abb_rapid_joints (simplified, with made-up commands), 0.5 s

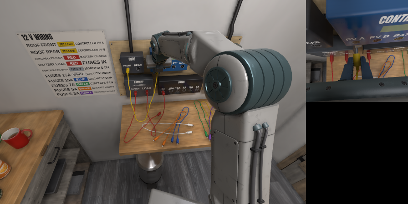R joints -23 23 10 83 -14 43 18, 627 312 1199, 50 19 -84, 36 -93 -1, 15. Torso joints 560. Base. Head 15 43. Camera 4 171 1576, 71 18 -68, 25 -97 0
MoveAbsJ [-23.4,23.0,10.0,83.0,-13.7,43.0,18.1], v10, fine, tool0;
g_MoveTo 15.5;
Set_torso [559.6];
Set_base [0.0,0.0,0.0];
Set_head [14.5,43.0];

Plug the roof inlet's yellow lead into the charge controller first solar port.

MoveAbsJ [-23.2,24.9,10.0,79.6,-13.5,44.5,17.5], v30, fine, tool0;
g_MoveTo 0.2;
